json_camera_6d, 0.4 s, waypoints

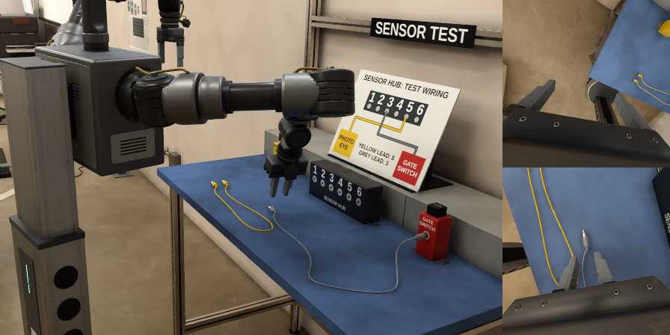R 80 69 1552, -16 79 59, 92 -9 38, 30. L -290 -381 1959, -2 95 31, 65 25 -72, 110. Base. Camera 1478, 2 -95 -31
{"right": {"position": [0.080, 0.069, 1.552], "rotation": [-0.356, -0.604, 0.713, 0.920, -0.093, 0.380], "gripper": 0.030}, "left": {"position": [-0.290, -0.381, 1.959], "rotation": [0.760, -0.183, 0.624, 0.650, 0.247, -0.719], "gripper": 0.110}, "base": [0.000, 0.000, 0.000]}

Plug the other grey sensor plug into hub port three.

{"right": {"position": [0.064, 0.120, 1.604], "rotation": [-0.338, -0.599, 0.726, 0.929, -0.089, 0.359], "gripper": 0.030}, "left": {"position": [-0.290, -0.381, 1.959], "rotation": [0.760, -0.183, 0.624, 0.650, 0.246, -0.719], "gripper": 0.110}, "base": [0.000, 0.000, 0.000]}
